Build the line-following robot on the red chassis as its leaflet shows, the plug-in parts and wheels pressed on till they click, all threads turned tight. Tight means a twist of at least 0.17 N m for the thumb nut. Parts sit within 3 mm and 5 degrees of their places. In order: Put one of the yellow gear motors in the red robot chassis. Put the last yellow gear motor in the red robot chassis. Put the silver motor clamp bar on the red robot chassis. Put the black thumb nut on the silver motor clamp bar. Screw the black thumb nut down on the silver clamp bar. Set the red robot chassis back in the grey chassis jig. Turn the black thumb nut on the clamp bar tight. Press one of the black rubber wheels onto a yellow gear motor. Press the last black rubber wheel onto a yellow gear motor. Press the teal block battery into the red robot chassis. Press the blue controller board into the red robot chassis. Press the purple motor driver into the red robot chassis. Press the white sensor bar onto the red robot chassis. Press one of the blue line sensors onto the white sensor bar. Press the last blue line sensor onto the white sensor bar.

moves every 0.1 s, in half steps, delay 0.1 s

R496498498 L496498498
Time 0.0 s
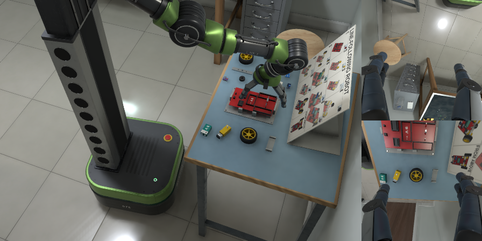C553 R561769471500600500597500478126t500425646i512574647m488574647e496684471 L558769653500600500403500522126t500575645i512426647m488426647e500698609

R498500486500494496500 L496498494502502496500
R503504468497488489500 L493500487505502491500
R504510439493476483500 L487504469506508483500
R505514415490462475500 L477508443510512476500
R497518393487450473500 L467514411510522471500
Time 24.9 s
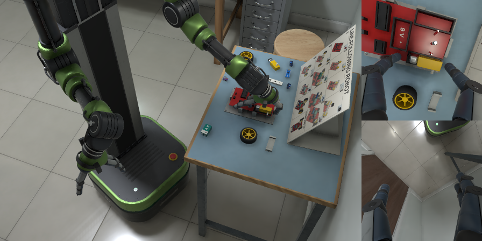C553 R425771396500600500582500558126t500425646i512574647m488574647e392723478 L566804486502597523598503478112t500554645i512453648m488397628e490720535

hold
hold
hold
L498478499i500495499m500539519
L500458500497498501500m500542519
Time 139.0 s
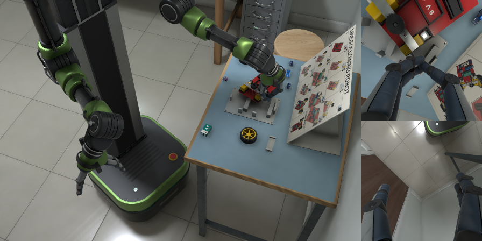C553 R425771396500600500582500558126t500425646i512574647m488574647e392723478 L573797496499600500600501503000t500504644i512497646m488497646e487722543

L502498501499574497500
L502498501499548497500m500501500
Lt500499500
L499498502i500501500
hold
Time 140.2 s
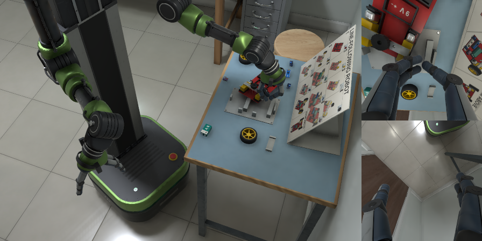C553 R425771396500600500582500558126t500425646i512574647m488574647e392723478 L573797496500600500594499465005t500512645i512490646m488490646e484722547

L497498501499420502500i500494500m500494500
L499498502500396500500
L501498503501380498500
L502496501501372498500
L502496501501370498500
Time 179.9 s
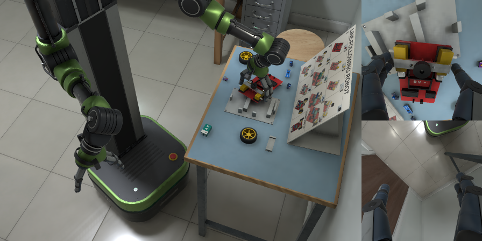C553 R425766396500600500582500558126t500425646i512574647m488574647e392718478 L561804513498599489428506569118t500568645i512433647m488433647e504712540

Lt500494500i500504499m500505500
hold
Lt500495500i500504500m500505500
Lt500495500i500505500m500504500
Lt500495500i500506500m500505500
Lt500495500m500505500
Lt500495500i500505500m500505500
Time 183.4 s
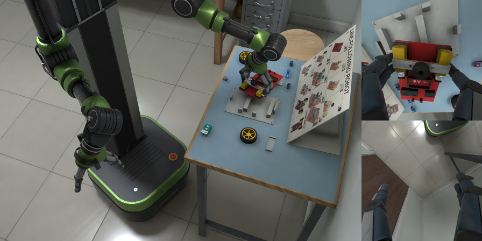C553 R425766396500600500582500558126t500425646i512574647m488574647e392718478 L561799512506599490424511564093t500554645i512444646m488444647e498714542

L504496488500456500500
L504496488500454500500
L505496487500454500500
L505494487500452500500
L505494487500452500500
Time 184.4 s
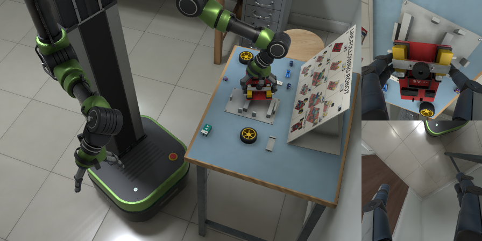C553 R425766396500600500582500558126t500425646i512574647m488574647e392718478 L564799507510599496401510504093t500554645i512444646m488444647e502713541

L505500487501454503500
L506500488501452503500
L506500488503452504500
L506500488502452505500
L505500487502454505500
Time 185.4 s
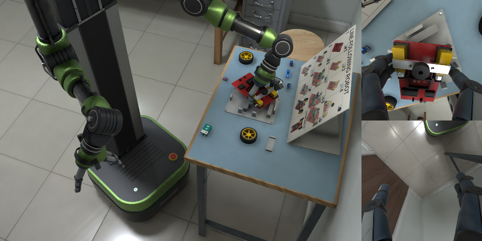C553 R425766396500600500582500558126t500425646i512574647m488574647e392718478 L567800501503600504420505440093t500554645i512444646m488444647e505711540

L506504488498452504500
L506504488499452502500
L506504488499454502500
L504504488499458502500
L503504490498464499500
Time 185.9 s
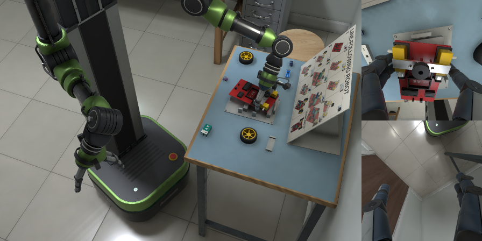C553 R425766396500600500582500558126t500425646i512574647m488574647e392718478 L569801498499600504445503416093t500554645i512444646m488444647e505711541

L501502494498474499500
L502500496500482500500
L501498498500490500500
L500498500
hold
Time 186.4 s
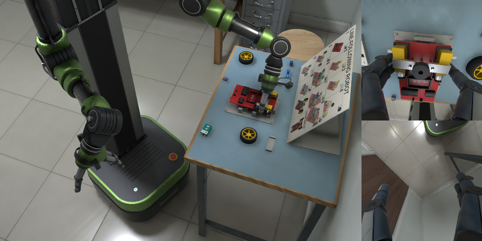C553 R425766396500600500582500558126t500425646i512574647m488574647e392718478 L570802497498600503462503407093t500554645i512444646m488444647e504712541

L497498501
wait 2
L497500501500498500500
L496504500
L496506500
L498506499
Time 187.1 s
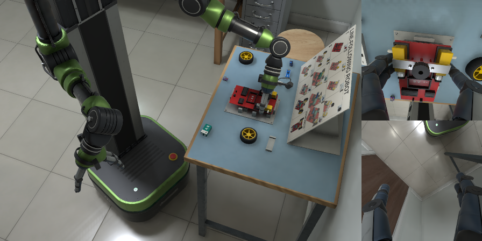C553 R425766396500600500582500558126t500425646i512574647m488574647e392718478 L570803497498600503463502407093t500554645i512444646m488444647e504712541

hold
L499502502
L497500501
hold
hold
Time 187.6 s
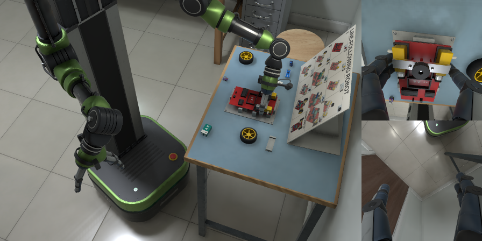C553 R425766396500600500582500558126t500425646i512574647m488574647e392718478 L570804496498600503464502407093t500554645i512444646m488444647e504712541

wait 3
L499500502
L499502502
L499502502
L499502502
L497502501
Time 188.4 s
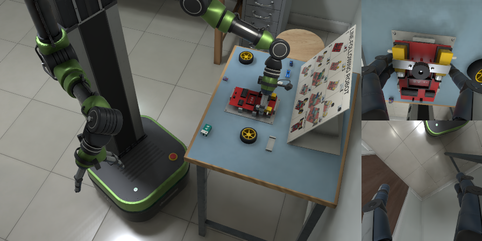C553 R425766396500600500582500558126t500425646i512574647m488574647e392718478 L570805496498600503464502407093t500554645i512444646m488444647e505711541

L497504501
L497504501
hold
L499502502
hold
hold
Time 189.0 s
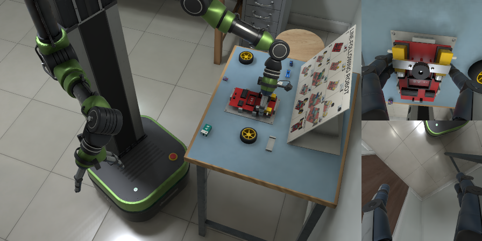C553 R425766396500600500582500558126t500425646i512574647m488574647e392718478 L570806496498600503464503407093t500554645i512444646m488444647e505711540

hold
L499498502
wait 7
Lt500465496i500529499m500529499
Lt500483500i500514501m500514501
L497500501t500501500i500500501m500499500
Lt500502500i500498500m500498500
Lt500502500i500497500m500497500
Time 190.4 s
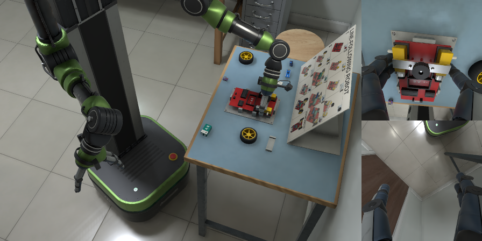C553 R425766396500600500582500558126t500425646i512574647m488574647e392718478 L570806497498600503464503407097t500556645i512442647m488442647e505711540

Lt500503500i500497500m500497500
Lt500510500i500492500m500492500
Li500494500m500490500
Lt500506500m500490499
L499498502498500499500m500498500
Lm500503500
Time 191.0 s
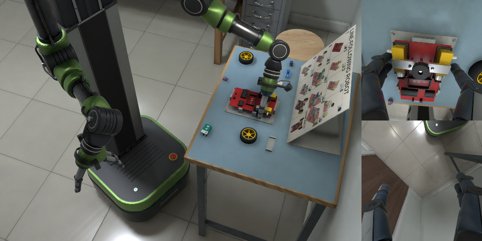C553 R425766396500600500582500558126t500425646i512574647m488574647e392718478 L570806496498600503464503407116t500566645i512435647m488431646e505711540

hold
Lm500503500
hold
hold
L497480501
L497456501
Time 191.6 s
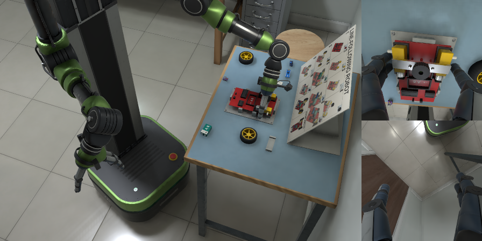C553 R425766396500600500582500558126t500425646i512574647m488574647e392718478 L570806497498600503464502407115t500566645i512435647m488435647e505711541

L497420501
L497392501
L497380501
L497384501
L496406503
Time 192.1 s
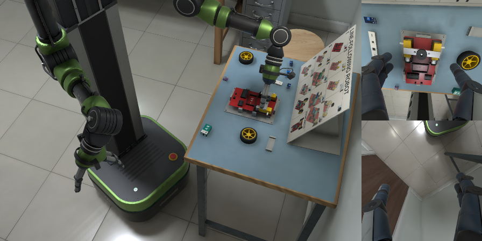C553 R425766396500600500582500558126t500425646i512574647m488574647e392718478 L570788496499600502464502407115t500566645i512435647m488435647e499714543

L499430502
L499458502
hold
hold
hold
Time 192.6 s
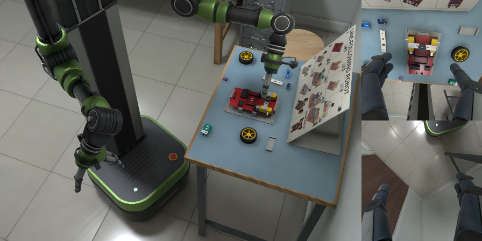C553 R425766396500600500582500558126t500425646i512574647m488574647e392718478 L570776496499600503464502407115t500566645i512435647m488435647e497715544

hold
hold
B500506503
B501518509
B502530515
B502541520
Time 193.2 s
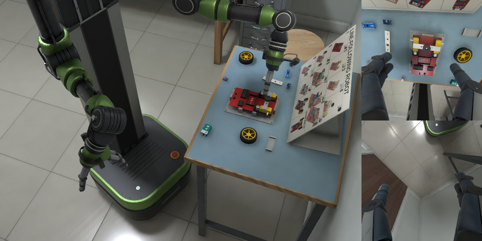C553 R430767398501600500581499559126t500425646i512574647m488574647e395718480 L573776501499600503465503406115t500566645i512435647m488435647e499714547

B502549524
B502555527
B502558529
B502558529
B502555527
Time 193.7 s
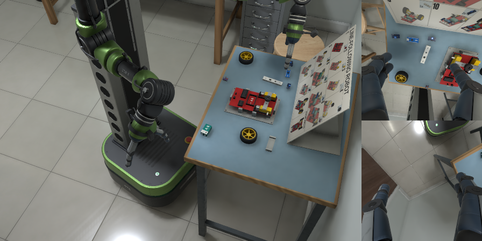C553 R465766421500600500574500567126t500425646i512574647m488574647e419718497 L597777538498600503475502403115t500566645i512435647m488435647e517714573

B501549525
B501541521
B502531516
B501519510
hold
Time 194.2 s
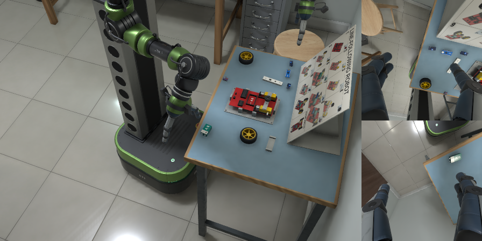C553 R490766442500600499569501573126t500425646i512574647m488574647e440718514 L612777568498600502482502402115t500566645i512435647m488435647e530715599

hold
hold
hold
hold
hold
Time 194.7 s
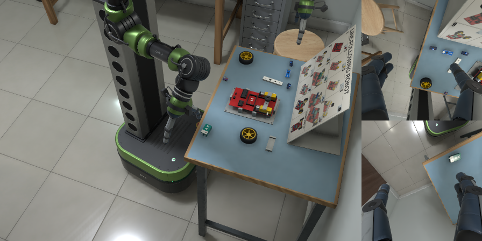C553 R489766441500600500569500573126t500425646i512574647m488574647e441718516 L611776568498600503483502402115t500566645i512435647m488435647e531714601

hold
hold
hold
hold
hold
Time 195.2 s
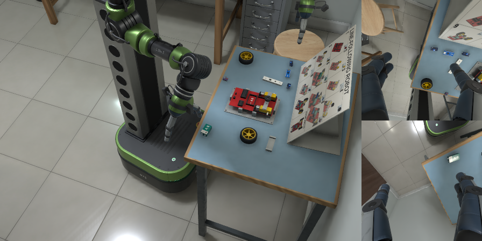C553 R490766442500600500569500573126t500425646i512574647m488574647e441718516 L612776569498600502483502402115t500566645i512435647m488435647e531714601

hold
hold
R499500502 L499500502
R499510502e501512498 L499510502e503512499
R497528501e501530498 L497526501e503528499
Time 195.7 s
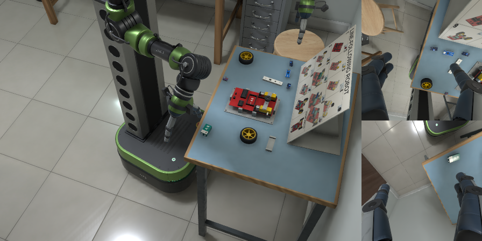C553 R490766441500600500569500573126t500425646i512574647m488574647e441718516 L612777569498600502483502402115t500566645i512435647m488435647e531714601

R497546501e501544498 L497544501e503544499
R497556501e501552498 L498554499e503552499
R498554499e501554498 L498556499e503554499
R497544501e501550498 L499544502e500550500
L499526502
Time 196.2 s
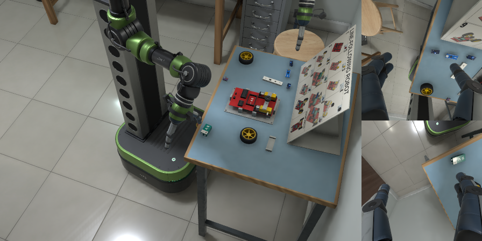C553 R490776441500600500569500573126t500425646i512574647m488574647e441727516 L611786568498600502483502402115t500566645i512435647m488435647e531723601

R497510501
hold
hold
hold
hold
R497496510500498496500t500508500i500492500m500492500 L492496489t500491500i500509500m500509500
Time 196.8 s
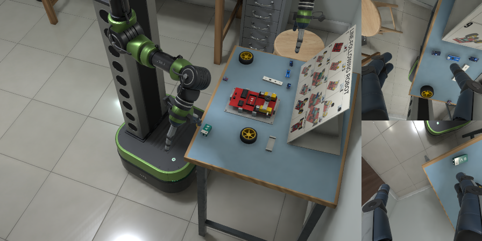C553 R489778441500600500569500573126t500425646i512574647m488574647e441731516 L612789569498600502483502402115t500566645i512435647m488435647e531727601

R493490519501496494500t500512500i500488500m500488500 L486494479500498500500t500487500i500512500m500512500
R491488527500494491500t500511500i500489500m500489500 L480492469500496500500t500487500i500512500m500512500
R494486533501494489500t500510499i500490499m500490499 L474492462t500487500i500512500m500512500
R505488543501492485500t500511500i500489500m500489500 L469492450498496499500t500487500i500512500m500512500
R517488554503490481500t500511500i500489500m500489500 L463490441498494499500t500487500i500512500m500512500
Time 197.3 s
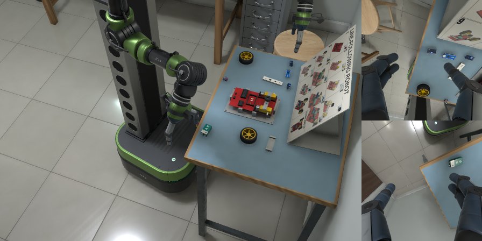C553 R489777445504600500566497575104t500438646i512560647m488560647e438730519 L609788564498600503484502401086t500552645i512448647m488449647e529727600

R527490561503486477500t500512500i500488500m500488500 L459488432498494499500t500488500i500512500m500512500
R534492565504486475500t500511500i500489500m500489500 L457488426498494499500t500488500i500512500m500512500
R542494567505484473500t500511500i500489500m500489500 L454488420498494499500t500488500i500512500m500512500
R548496568505484473500t500511500i500488500m500488500 L452488419498492499500t500490500i500512500m500512500
R553498568504484471500t500512500i500488500m500488500 L449488415498492499500t500493498i500506499m500506499
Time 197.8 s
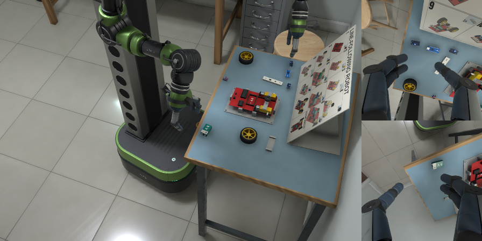C553 R495775457519598503558486580070t500456646i512543647m488543647e429729526 L601786550498600502488502401049t500533645i512466647m488467647e524728598

R555500564504484471500t500512500i500488500m500488500 L449488415498492499500t500498500i500502500m500502500
R557502563505482469500t500512500i500488500m500488500 L450488414498492499500t500495499i500504499m500504499
R557502563505482469500t500513500i500487500m500487500 L450488414498492499500t500486496i500512497m500512497
R560504562505482469500t500513500i500487500m500487500 L451490416498492499500t500498500i500502500m500502500
R561506561505482469500t500504499i500498499m500498499 L449492415498492499500t500504502m500498501
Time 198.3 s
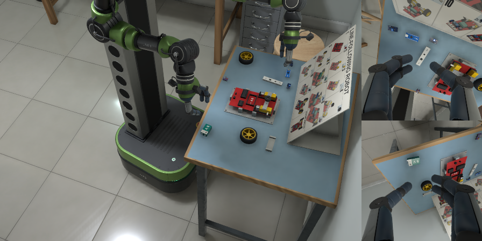C553 R507775471538592510544473586034t500474646i512525647m488525647e421727528 L591783532499600502494502400028t500522644i512476645m488477645e521729595

R562510559505482469500t500511496i500491497m500491497 L449494415498492499500t500508503
R563510557505482469500t500504500i500496500m500496500 L450496414498492499500i500498501
R564512555505484469500 L450498414498492499500
R565514554503484468500t500500502i500498501m500498501 L451502416498492499500
R566516552502484470500t500511496i500491497m500491497 L453506422498494499500
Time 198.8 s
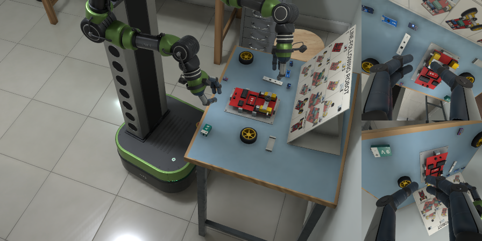C553 R521776483555581519525462589014t500484645i512516646m488516646e417726526 L582783513499600501500501400034t500526646i512475646m488475646e520728590

R567516553504482471500t500501500i500499500m500499500 L458510429498494499500
R569518549504482471500 L462514438498494499500
R570522547504482471500 L467518447
R569526545504484471500 L475522460498496499500
R571530541503484472500 L483524476
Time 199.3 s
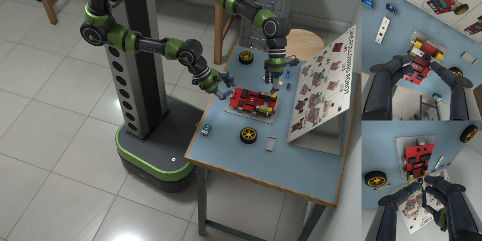C553 R535780494568568528506457590010t500486645i512514646m488514646e417727523 L574785498500600501504501400034t500526646i512475647m488475646e520727584

R571534537503486472500t500499500 L490526488
R569536531502486474500 L496524495
R563538521503488477500 L498518499
R555540515501488480500
R545542505502490483500
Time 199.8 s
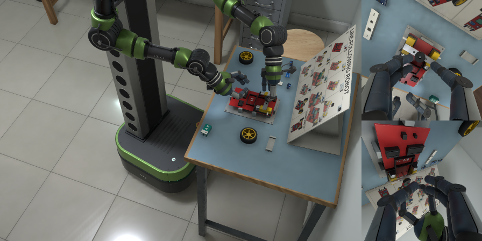C553 R550787502576553538488455588012t500485645i512514647m488514647e424729519 L572790495500600501506501400034t500526646i512475647m488475646e521726582

R536542500500492487500
R523538498500496491500
R513532500500498496500
R506528501
R502524501
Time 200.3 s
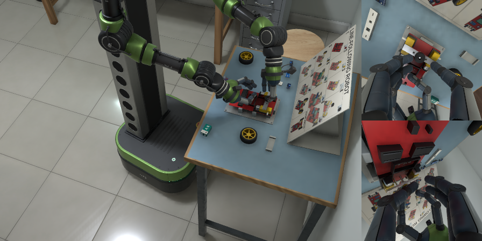C553 R558795503578546542479455587012t500485645i512514647m488514647e433730517 L572791495500600500506500400034t500526646i512475647m488475646e521726582

R500516500
hold
hold
hold
hold
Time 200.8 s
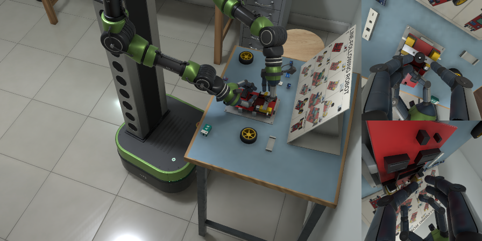C553 R558798502578546542479455587012t500485645i512514647m488514647e434730516 L572791495500600500506500400034t500526646i512475647m488475646e521726582

R503504504 L501500503t500498499i500502500m500501500
R509510505 L504502506t500491498i500506499m500505499
R509514505500498500500 L504508506t500497500i500502500m500501500
R505514503 L503512504t500491497i500507498m500507498
R499512502 L499516502500498500500t500503501i500499501m500500501
R499510502 L499518502i500498501
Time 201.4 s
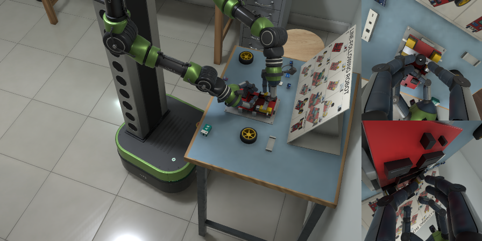C553 R559801503578546543479455587012t500485645i512514647m488514647e436730516 L572792495500600500506500400022t500518644i512480646m488479645e521726582

R497510501 L497518501i500497501
R499510502 L497516501
R499508502 L499510502
R499508502 L499508502
R499510502500500500500 L499506502
